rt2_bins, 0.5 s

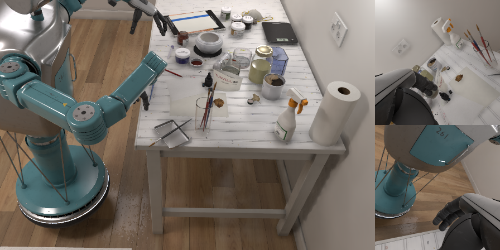R 465 -127 136, 11 -6 -99, -68 73 -12, 50, tips 15 14 125, 21 79 125, 4 79 125. L 483 90 304, 0 0 -100, -100 0 0, 96, tips 15 12 123, 21 -106 124, 4 -106 125. Camera 608 -1049 950, 3 71 -71, 100 0 3

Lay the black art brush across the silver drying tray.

1 128 128 128 128 128 128 123 128 128 128 128 128 128 128 128 128 128 128 128 128 128 128 0 128 128 128 128 128 128 128 128 128
